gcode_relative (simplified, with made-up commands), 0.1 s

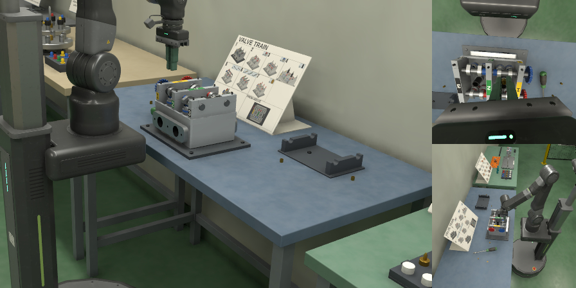R 344 25 243, 1 -1 -100, -14 99 -1, 9. Base. Camera -646 -1530 695, 57 74 -36, 81 -59 5

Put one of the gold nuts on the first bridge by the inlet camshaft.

G91 G1 X-2.6 Y12.7 Z-9.2 A0.0 B0.3 C2.3 S6.6
